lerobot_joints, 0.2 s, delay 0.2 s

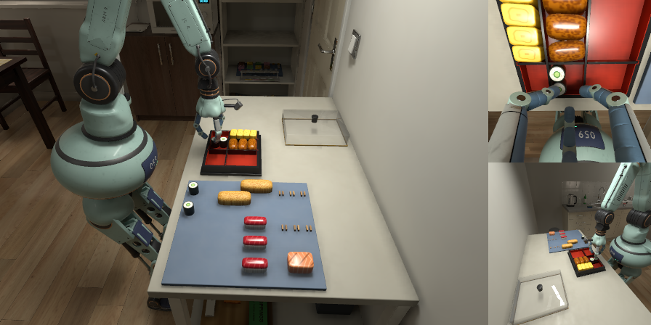R joints -7 11 141 -1 21 129, 290 37 73, 0 1 -100, -52 -86 0, 36, tips 0 -26 147, 22 13 147, -22 13 147. Torso joints 291. Base. Camera 424 -834 641, -2 79 -62, 100 3 0
{"j1.pos": -6.7, "j2.pos": 11.1, "j3.pos": 140.7, "j4.pos": -1.3, "j5.pos": 21.4, "j6.pos": 129.0, "grip.pos": 25, "thumb_x.pos": 0.0, "thumb_y.pos": -25.9, "thumb_z.pos": 146.8, "index_x.pos": 22.4, "index_y.pos": 13.1, "index_z.pos": 146.9, "middle_x.pos": -22.4, "middle_y.pos": 12.7, "middle_z.pos": 146.9, "t1.pos": 290.9, "forward.pos": 0.0, "left.pos": 0.0, "turn_left.pos": 0.0}

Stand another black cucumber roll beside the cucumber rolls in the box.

{"j1.pos": 8.6, "j2.pos": 10.3, "j3.pos": 142.2, "j4.pos": 3.6, "j5.pos": 20.9, "j6.pos": 112.5, "grip.pos": 25, "thumb_x.pos": 0.0, "thumb_y.pos": -26.0, "thumb_z.pos": 146.8, "index_x.pos": 22.8, "index_y.pos": 12.8, "index_z.pos": 147.0, "middle_x.pos": -21.8, "middle_y.pos": 12.1, "middle_z.pos": 146.8, "t1.pos": 290.8, "forward.pos": -0.2, "left.pos": 0.1, "turn_left.pos": 0.0}
